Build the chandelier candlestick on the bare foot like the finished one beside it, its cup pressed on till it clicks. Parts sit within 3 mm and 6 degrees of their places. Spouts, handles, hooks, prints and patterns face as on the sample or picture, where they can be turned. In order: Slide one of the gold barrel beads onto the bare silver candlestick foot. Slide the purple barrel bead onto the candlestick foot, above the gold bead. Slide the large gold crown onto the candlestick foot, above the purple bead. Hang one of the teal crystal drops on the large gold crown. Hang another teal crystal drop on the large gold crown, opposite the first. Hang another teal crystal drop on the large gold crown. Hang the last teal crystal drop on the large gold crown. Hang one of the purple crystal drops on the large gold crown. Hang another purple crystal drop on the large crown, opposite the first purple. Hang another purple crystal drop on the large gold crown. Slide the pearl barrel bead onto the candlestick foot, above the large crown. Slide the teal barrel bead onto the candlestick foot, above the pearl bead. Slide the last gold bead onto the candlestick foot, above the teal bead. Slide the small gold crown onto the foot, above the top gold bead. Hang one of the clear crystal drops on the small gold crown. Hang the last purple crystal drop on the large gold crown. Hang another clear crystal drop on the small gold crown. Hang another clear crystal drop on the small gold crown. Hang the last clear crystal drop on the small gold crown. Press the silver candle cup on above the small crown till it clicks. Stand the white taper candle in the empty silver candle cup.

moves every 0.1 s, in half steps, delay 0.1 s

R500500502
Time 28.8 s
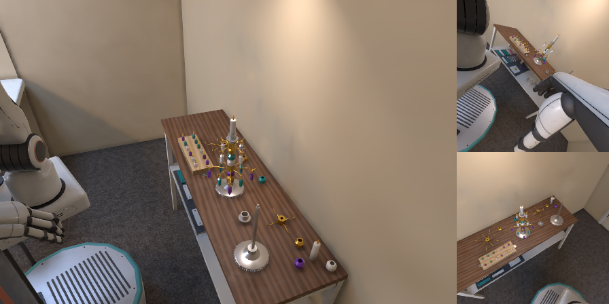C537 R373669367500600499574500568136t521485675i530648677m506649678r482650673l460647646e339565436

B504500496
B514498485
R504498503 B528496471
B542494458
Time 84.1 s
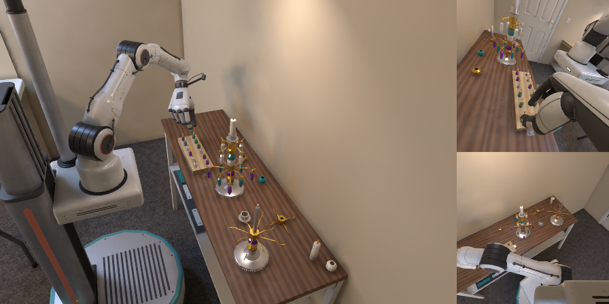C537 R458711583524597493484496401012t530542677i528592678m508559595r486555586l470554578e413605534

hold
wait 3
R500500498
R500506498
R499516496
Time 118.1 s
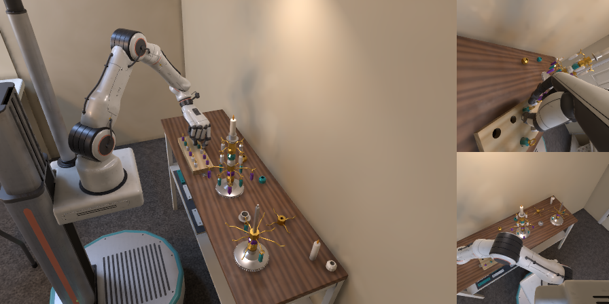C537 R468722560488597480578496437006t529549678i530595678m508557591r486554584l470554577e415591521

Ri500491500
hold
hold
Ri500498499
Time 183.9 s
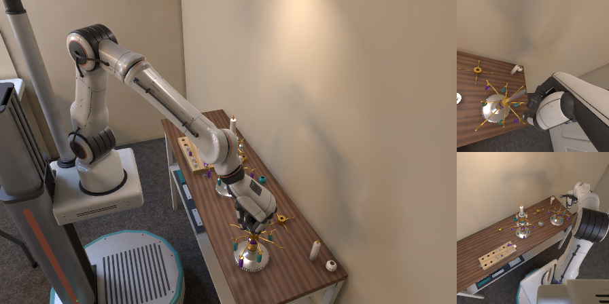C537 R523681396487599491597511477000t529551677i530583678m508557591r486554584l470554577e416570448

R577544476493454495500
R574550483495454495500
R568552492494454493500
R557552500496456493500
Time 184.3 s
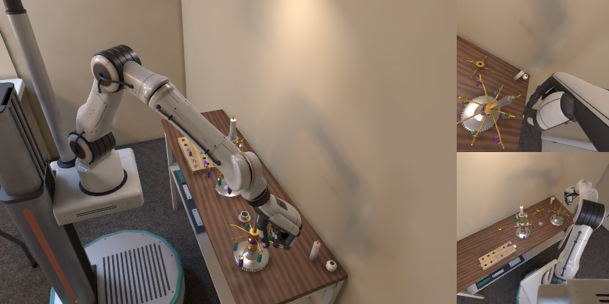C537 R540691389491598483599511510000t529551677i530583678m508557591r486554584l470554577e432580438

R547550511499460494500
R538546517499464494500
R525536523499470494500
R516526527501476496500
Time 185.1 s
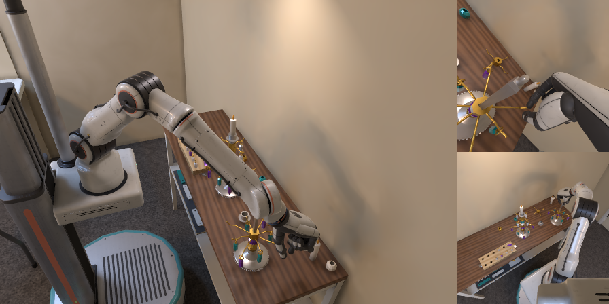C537 R553706394504598478586508550000t529551677i530583678m508557591r486554584l470554577e445593432

hold
hold
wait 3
R497496505
hold
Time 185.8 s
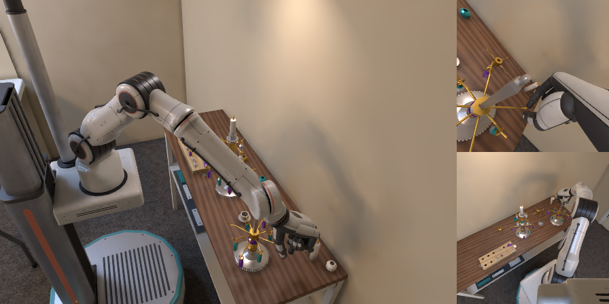C537 R554706394504598479586508550000t529551677i530583678m508557591r486554584l470554577e445593432

hold
hold
R496498503
R495498503
R489500506500498498500
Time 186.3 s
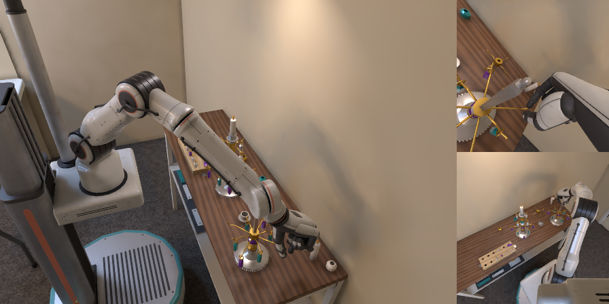C537 R553706395504598479586508550000t529551677i530583678m508557591r486554584l470554577e445593432

R483502508
R482502510502500498500
R480504510
R482508510
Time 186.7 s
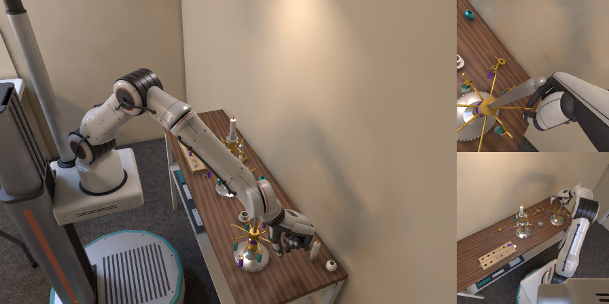C537 R551707396505598479586507551000t529551677i530583678m508557591r486554584l470554577e443591433

R484510510
R488508509
R491506506
R495502503
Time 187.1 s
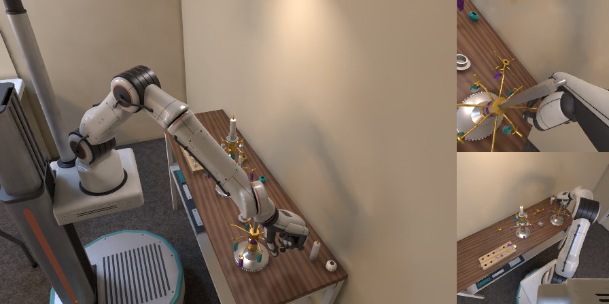C537 R548709398505598479586506551000t529551677i530583678m508557591r486554584l470554577e442589433

hold
R498500500
hold
hold
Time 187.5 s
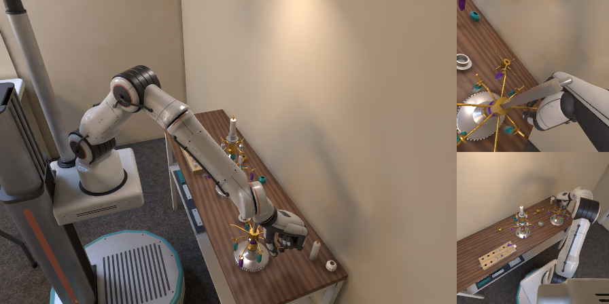C537 R547710398505598479586506551000t529551677i530583678m508557591r486554584l470554577e442589433

hold
Rt501491500i500509500
Rt500491500
Ri499510500
Rt500497500i500506500
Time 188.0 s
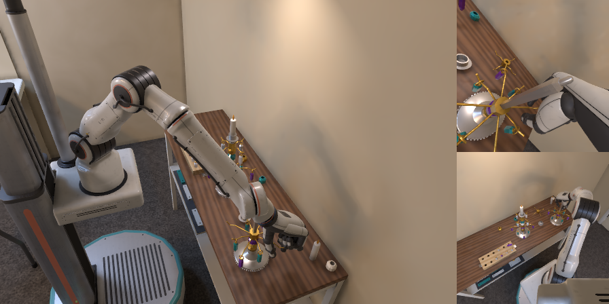C537 R547710398505598479586506551009t530544677i530590678m508557591r486554584l470554577e442590433

hold
hold
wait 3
R498496500
R500496498
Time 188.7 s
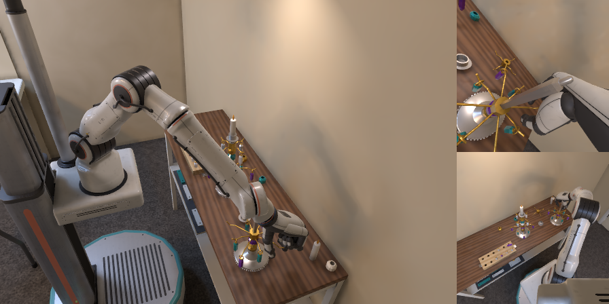C537 R547710398505598479586506551013t530542677i530595678m508557591r486554584l470554577e442590433

R504496491
R507496486
R510494482
R510494480
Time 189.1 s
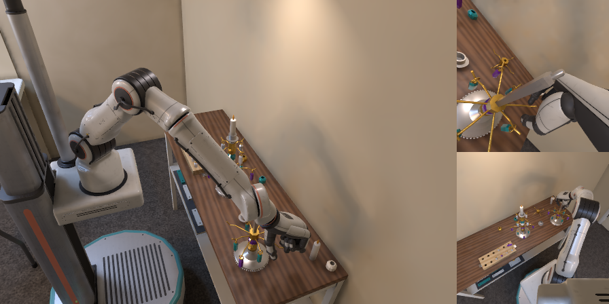C537 R549709396505598479586506551013t530542677i530595678m508557591r486554584l470554577e443591432

R512486481498504500500
R515474485496510503500
R514460497495516505500
R508452511496522509500
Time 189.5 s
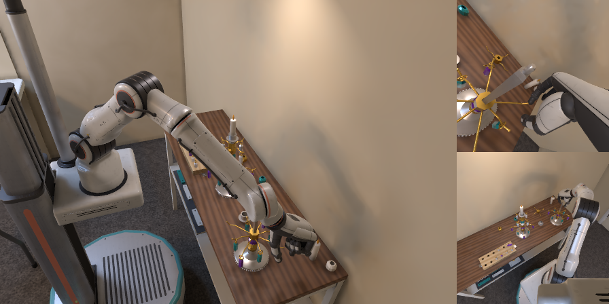C537 R552706392502598478588508546013t530542677i530595678m508557591r486554584l470554577e444592431

R502448530496526509500
R495448544496528509500
R482450563496530511500
R473454575498532511500
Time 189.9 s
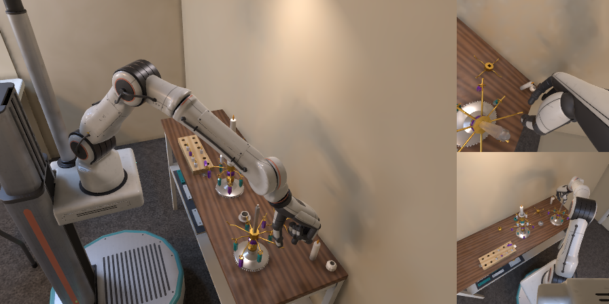C537 R551695399491597477595516528013t530542677i530595678m508557591r486554584l470554577e442587438

R458460584500534508500
R445462591499534506500
R432466594501534504500
R418472599501534504500
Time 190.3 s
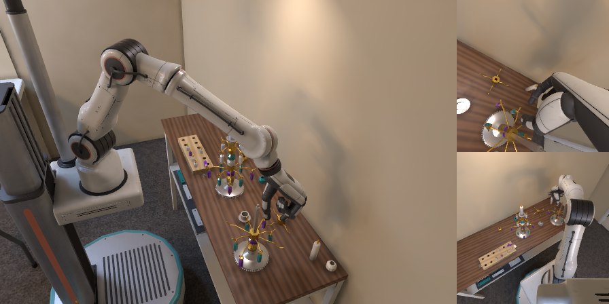C537 R542687417481596480598520503013t530542677i530595678m508557591r486554584l470554577e433578449

R406476599500534502500
R398478601502534502500
R390482602504534499500
R388486599502534500500
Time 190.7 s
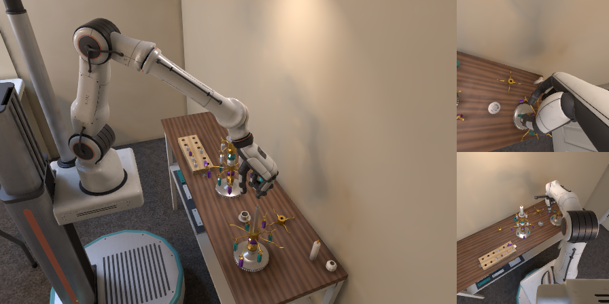C537 R522682439478597487596518478013t530542677i530595678m508557591r486554584l470554577e413568460

R384490602502534500500
R386492603502532498500
R389498605501532496500
R395502603499530496500
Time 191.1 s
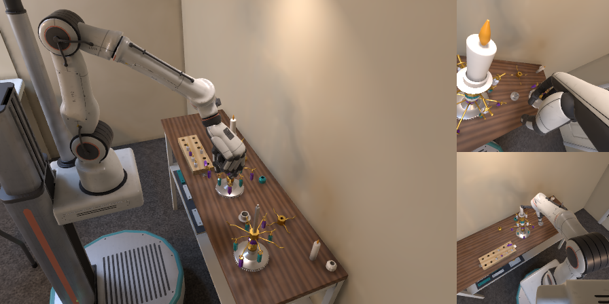C537 R498680461482598493588513455013t530542677i530595678m508557591r486554584l470554577e390565464

R401508604502528498500
R410512606502524498500
R422518606503518495500
R429524611503514495500
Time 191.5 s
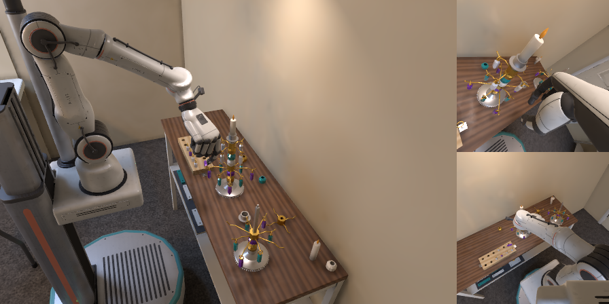C537 R478681484488599496578507438013t530542677i530595678m508557591r486554584l470554577e379565458

R440530613505512495500
R447536611505508495500
R457542607507502493500
R463546606508498490500
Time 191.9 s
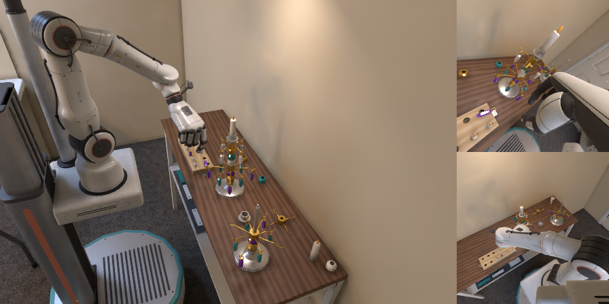C537 R467688508496600498574502432013t530542677i530595678m508557591r486554584l470554577e386565461

R469548598509496492500
R474548593509496492500
R479550584509494492500
R480550573509494492500
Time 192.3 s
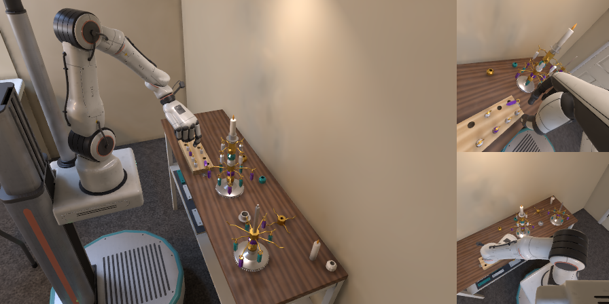C537 R461698530506600502575497434013t530542677i530595678m508557591r486554584l470554577e395566476

R483550559509494492500
R489550545507494494500
R493548526
R497546513502498500500
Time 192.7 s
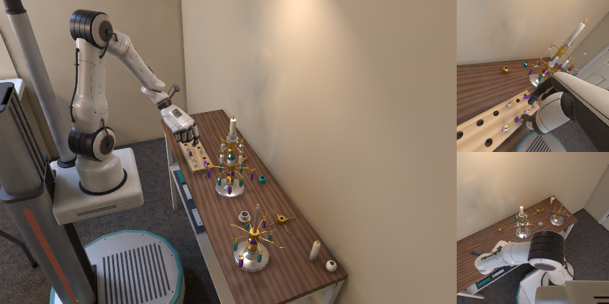C537 R459709543511599506577495437013t530542677i530595678m508557591r486554584l470554577e399570490

R498542502
R498538498
R499532496
R500528498
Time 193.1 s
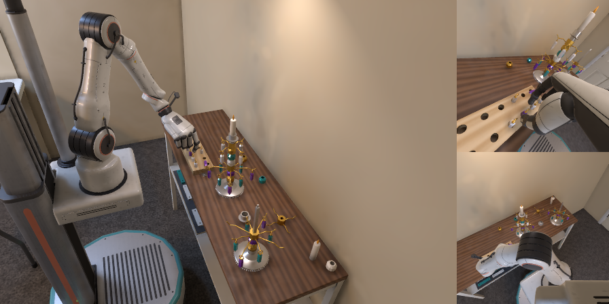C537 R459718544512599507578495437013t530542677i530595678m508557591r486554584l470554577e401573498

R500524498
R500516498
R500508498
R500504498
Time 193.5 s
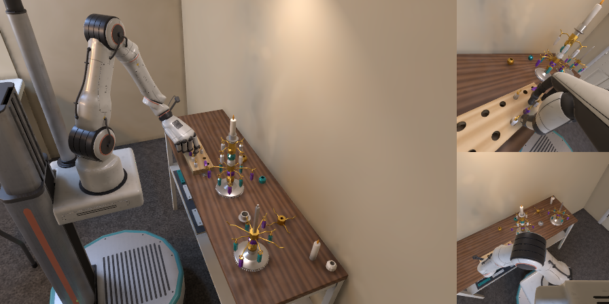C537 R459723544511599507578495437013t530542677i530595678m508557591r486554584l470554577e403575503

hold
hold
R500498498
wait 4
R501500496
hold
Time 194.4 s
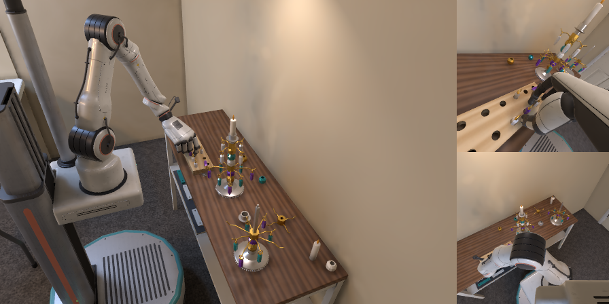C537 R459723544511599507578495437013t530542677i530595678m508557591r486554584l470554577e403575503

hold
hold
Rt500509500i500491500
hold
Ri500491500
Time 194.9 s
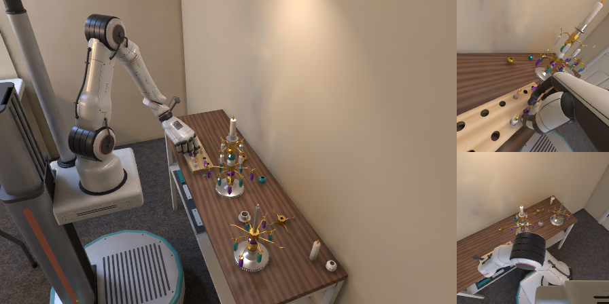C537 R459723544511599507578495437007t530546677i530591678m508557591r486554584l470554577e403575503

Ri500494500
hold
hold
Rt499501500i499497500
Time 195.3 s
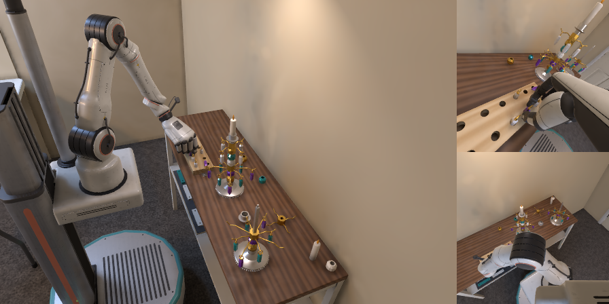C537 R459723544511599507578495437000t530550677i530584678m508557591r486554584l470554577e403575503

Rt499502500i499496500
hold
Rt499503499i500496499
Rt499504498i500497498
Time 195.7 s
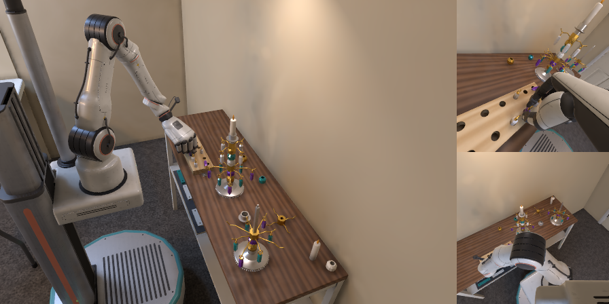C537 R459723544511599507578495437000t529550678i529582679m508557591r486554584l470554577e403575503

Rt500505498i501500499
hold
R502496498
R502492498
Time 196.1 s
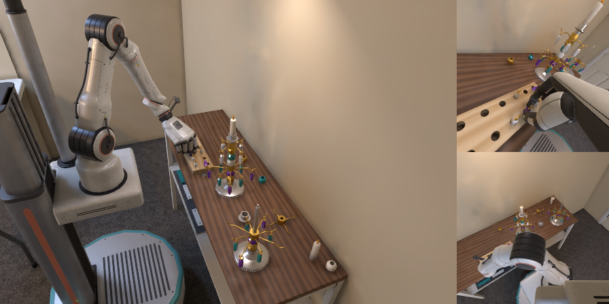C537 R459723544511599507578495437000t529552677i530584678m508557591r486554584l470554577e403575503

R500484498
R500478498
R500470498
R499466496
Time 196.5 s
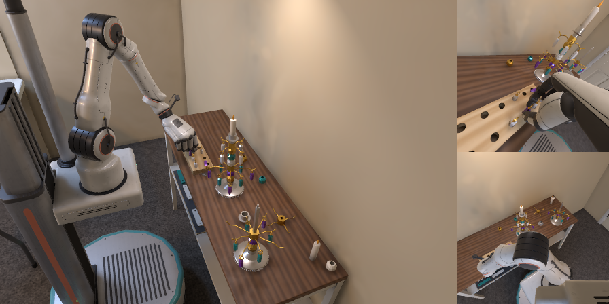C537 R459720543511599507578496437000t529552676i530584678m508557591r486554584l470554577e402574501

R499458494502502502500
R499454486501506504500
R502450471501510504500
R506448460501512504500
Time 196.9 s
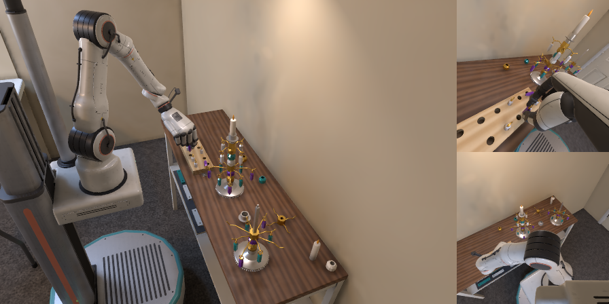C537 R459710541510599508576497435000t529552676i530584678m508557591r486554584l470554577e400571493

R509448445499516506500
R515452436500518508500
R521456422500520508500
R524458409500524508500
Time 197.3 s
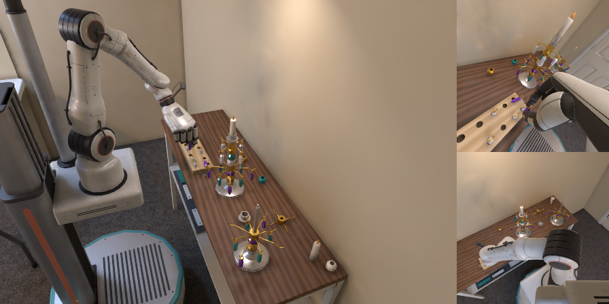C537 R461700529506600508568502426000t529552676i530584678m508557591r486554584l470554577e396567480

R527464403500524508500
R532468395497524507500
R534472387497526507500
R535476384499526506500
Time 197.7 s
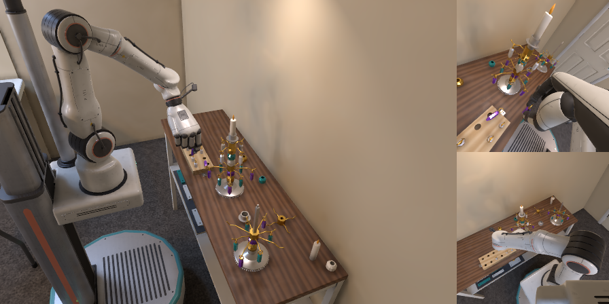C537 R467692508501600508553506416000t529552676i530584678m508557591r486554584l470554577e391565467

R533482383499524504500
R533486381496524503500
R532494379494524501500
R533502381494522499500
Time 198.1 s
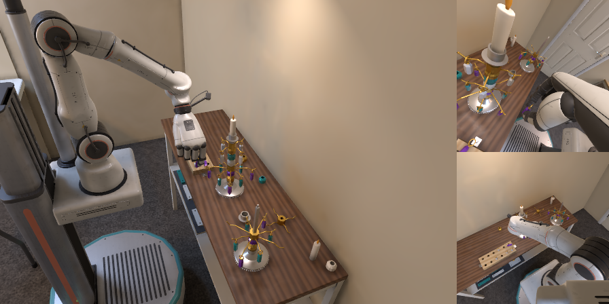C537 R474688482497600509537510408000t529552676i530584678m508557591r486554584l470554577e385565461

R533510383493520497500
R535516381491518498500
R537524390487518499500
R538532396485518499500
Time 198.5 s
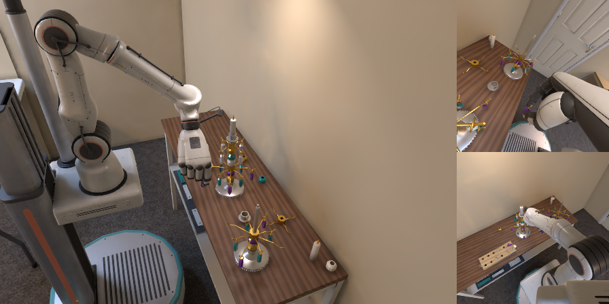C537 R481691457498600507523507403000t529552676i530584678m508557591r486554584l470554577e387565463

R541538404484518499500
R543540413484516501500
R544542426484514503500
R542540436484512503500
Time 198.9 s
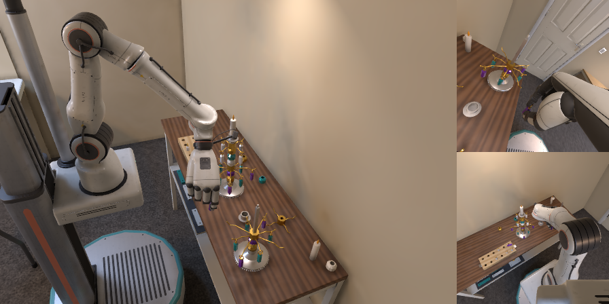C537 R490699436496600499511499401000t529552676i530584678m508557591r486554584l470554577e404566465

R537532452486510501500
R533526463488508500500
R522516477492506500500
R510508490
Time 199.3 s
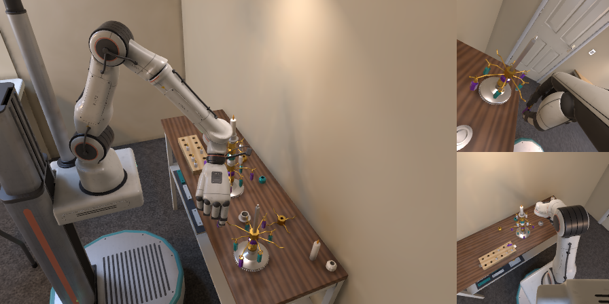C537 R498705426493599492504492400000t529552676i530584678m508557591r486554584l470554577e421571464

R504502497
hold
hold
hold
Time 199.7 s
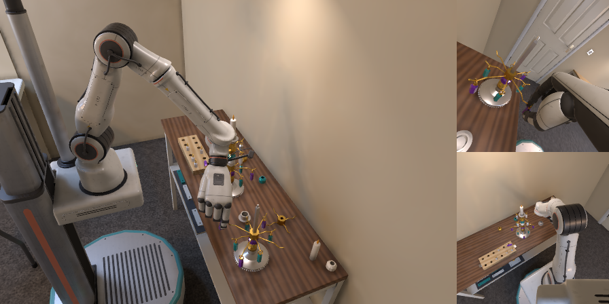C537 R499706425494599490503491400000t529552676i530584678m508557591r486554584l470554577e424572464

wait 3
R498500500
hold
hold
R498498500
hold
hold
R500500500
R504500497
R509502496498500498500
